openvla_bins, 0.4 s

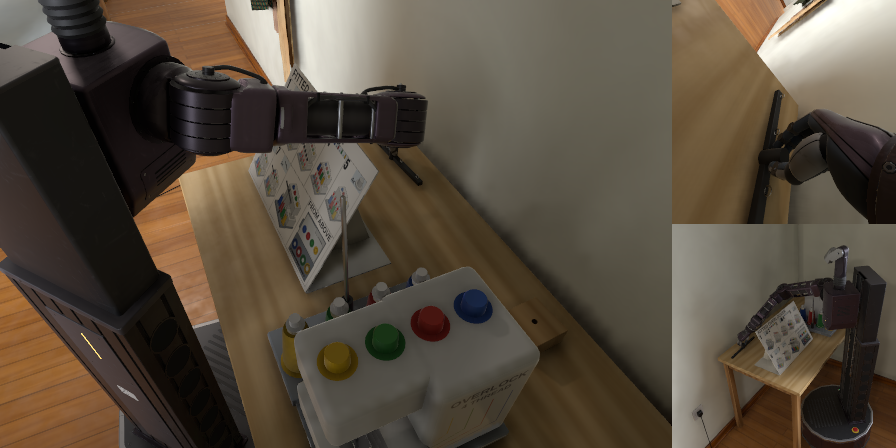R 148 -196 1213, 36 64 68, -6 -71 70, 14, tips 13 24 104, 20 51 106, 5 51 105, -8 34 52, -17 33 47. Base. Camera 769, -2 -70 -72

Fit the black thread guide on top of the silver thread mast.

129 104 98 126 131 131 0 128 130 128 127 126 128 127 127 128 127 128 126 128 128 127 128 128 128
